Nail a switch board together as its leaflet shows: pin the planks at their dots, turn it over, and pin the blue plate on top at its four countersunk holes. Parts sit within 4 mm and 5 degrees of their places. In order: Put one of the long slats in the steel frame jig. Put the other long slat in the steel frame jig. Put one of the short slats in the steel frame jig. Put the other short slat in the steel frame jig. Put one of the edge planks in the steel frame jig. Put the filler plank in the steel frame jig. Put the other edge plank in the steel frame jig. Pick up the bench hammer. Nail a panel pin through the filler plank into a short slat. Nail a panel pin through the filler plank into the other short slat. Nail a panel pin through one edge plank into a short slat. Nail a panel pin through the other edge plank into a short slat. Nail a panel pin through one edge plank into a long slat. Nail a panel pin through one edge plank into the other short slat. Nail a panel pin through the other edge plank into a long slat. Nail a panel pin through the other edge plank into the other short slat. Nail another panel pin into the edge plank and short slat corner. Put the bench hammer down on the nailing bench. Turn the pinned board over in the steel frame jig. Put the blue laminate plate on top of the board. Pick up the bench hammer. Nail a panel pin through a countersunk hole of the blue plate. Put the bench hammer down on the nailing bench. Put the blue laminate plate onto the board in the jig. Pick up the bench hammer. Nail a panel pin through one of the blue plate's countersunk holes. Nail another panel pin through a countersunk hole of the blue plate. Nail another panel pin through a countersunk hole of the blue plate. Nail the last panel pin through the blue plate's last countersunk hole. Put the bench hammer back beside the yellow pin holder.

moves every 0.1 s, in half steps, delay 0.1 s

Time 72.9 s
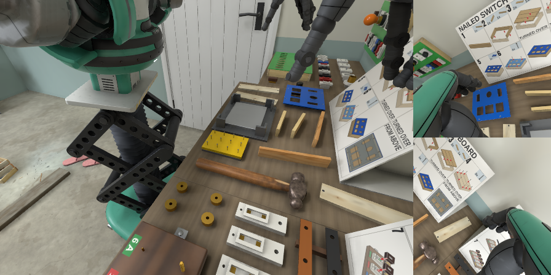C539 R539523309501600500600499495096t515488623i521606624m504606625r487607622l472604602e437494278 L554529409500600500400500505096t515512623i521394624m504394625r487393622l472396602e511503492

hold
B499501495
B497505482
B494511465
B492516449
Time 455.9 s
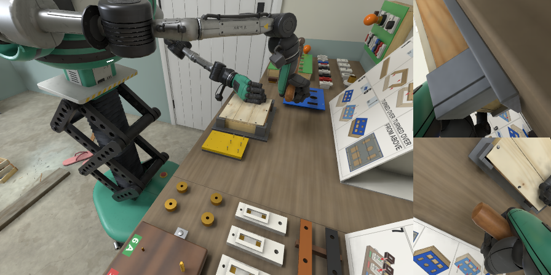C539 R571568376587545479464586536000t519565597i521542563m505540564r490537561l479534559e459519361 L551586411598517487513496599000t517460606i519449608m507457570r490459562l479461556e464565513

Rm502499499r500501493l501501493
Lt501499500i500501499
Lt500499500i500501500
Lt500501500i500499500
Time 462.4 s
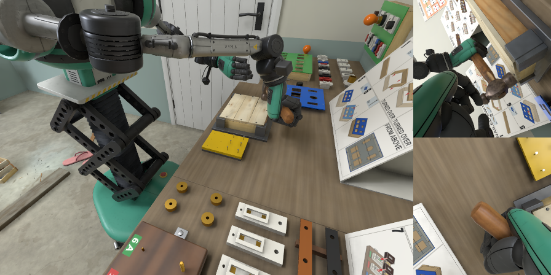C539 R564581362588546489453587483000t519565598i521542564m505539564r492536561l480533559e456524350 L539569425599513494506500600005t517468606i518438608m507457574r491459566l478461559e455557527

R484310546559500495500i499496498m500501499r498501493
R493432516520500498500i499501500m500502500r497502498
R504604476470500504500i498501500m500504500r496503499
R515694456442500507500r496504500
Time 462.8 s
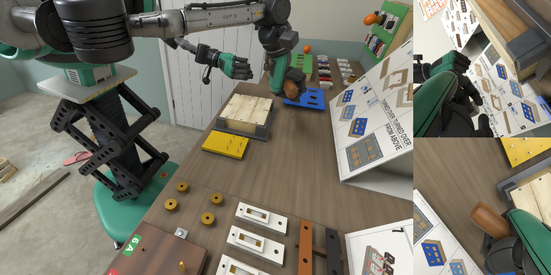C539 R562561367589545499455589502000t519564598i521542563m505539564r491535560l480534559e454516342 L539568425599512494506500600005t517468606i518438608m507457574r491459566l478461559e455557527

R508566486480500502500t506516475i498500499m501503499r497503498
R492404523531500498500i499499498r498503496e494458458
R484304546561502494500t506515476i500498497m501501498r500502494l501502493e487424431
R487358536545500496500e491450461
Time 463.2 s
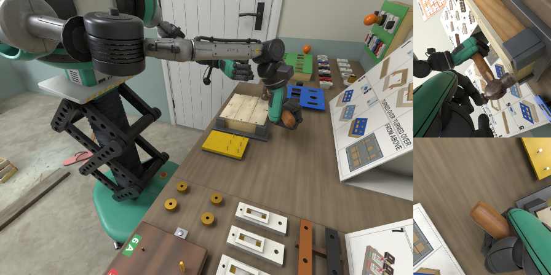C539 R564576364588547493453588490000t519565597i520543563m506542564r488538562l479534559e455522346 L540569425599513494506500600005t517468606i518438608m507457574r491459566l478461559e455557527

R495462511515500500500e502490495
R514536508504512502500
R530536522516530498500
R533518534528540495500
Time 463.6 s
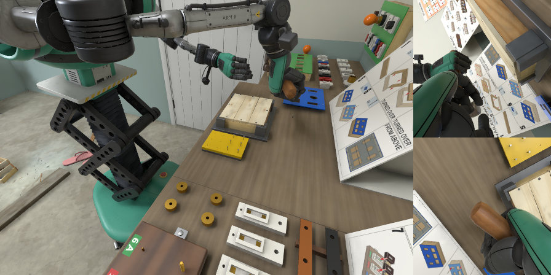C539 R563562368589545498455589506000t519565597i520542563m506542564r489538561l479534559e454517343 L539569425599512494506500600005t517468606i518438608m507457574r491459566l478461559e455557527

R529512534531540494500
R522510529528532495500
R516508522523524497500
R510504513516514498500
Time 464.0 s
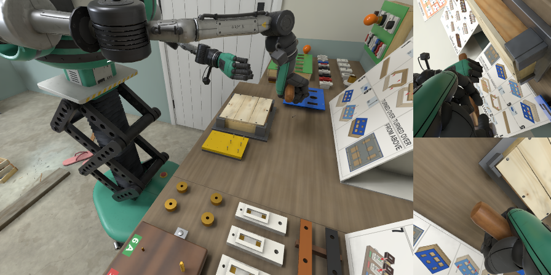C539 R569567374588544482463588530000t519565597i520542563m506542564r489538561l479534559e458520356 L539569425599512494506500600005t517468606i518438608m507457574r491459566l478461559e455557527

R504500506
hold
hold
hold
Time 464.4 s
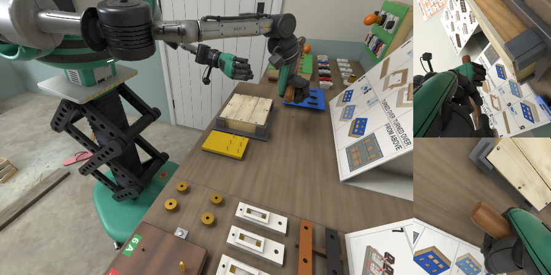C539 R571568376587544478465586536000t519565597i520542563m506542564r489538561l479534559e459520360 L539569425599512494506500600005t517468606i518438608m507457574r491459566l478461559e455557527

hold
R482494481502500501500 Lt500499500
R462494462499500502500 L500498500499498502500
R440492437499500502500 L505498493499496508500
R429492428499500502500e459492384 L513498486495494517500
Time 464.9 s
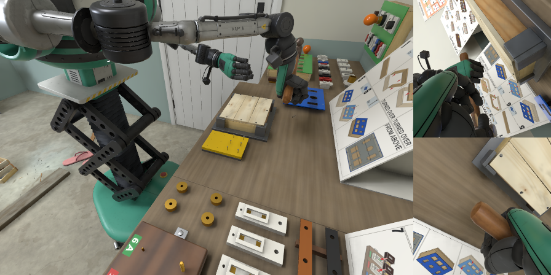C539 R568567372587544477465587534000t519565597i520542563m506542564r489538561l479534559e457520352 L539569425599513495505500600005t517467606i518438608m507457574r491459566l478461559e455557527

R422490418497500503500e452488390 L521498481491490525500
R423490421496500505500 L529498480491486531500
R423490421496500505500 L529498480489484535500
R423490421497500503500 L529498478488486536500
